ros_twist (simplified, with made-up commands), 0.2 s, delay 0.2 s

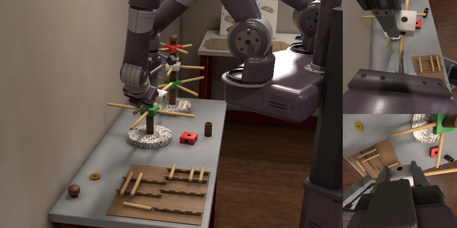R 482 100 255, 0 0 -100, 31 -95 0, 57. L 429 180 253, 39 -62 -68, -92 -30 -26, 11. Base. Camera -474 1156 763, 58 -72 -38, -77 -63 1

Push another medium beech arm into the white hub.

right_twist: {linear: {x: 0.000, y: 0.000, z: 0.000}, angular: {x: 0.00, y: 0.00, z: 0.00}}
right_gripper: {position: 0.047}
left_twist: {linear: {x: 0.009, y: -0.043, z: -0.005}, angular: {x: -0.07, y: -0.04, z: 0.04}}
left_gripper: {position: 0.000}
cmd_vel: {linear: {x: 0.000, y: 0.000}, angular: {z: 0.00}}
